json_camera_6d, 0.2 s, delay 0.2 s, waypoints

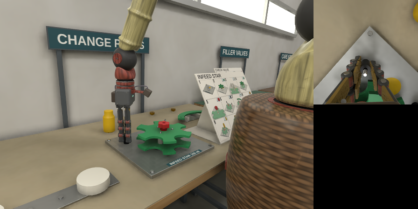R -114 115 700, -2 97 23, 9 -23 97, 19. Base. Camera 1140, 2 -97 -23
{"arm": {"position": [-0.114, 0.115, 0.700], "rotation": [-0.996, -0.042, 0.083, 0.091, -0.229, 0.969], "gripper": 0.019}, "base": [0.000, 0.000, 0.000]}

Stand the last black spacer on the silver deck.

{"arm": {"position": [-0.114, 0.115, 0.700], "rotation": [-0.996, -0.038, 0.084, 0.090, -0.233, 0.968], "gripper": 0.035}, "base": [0.001, 0.000, 0.000]}
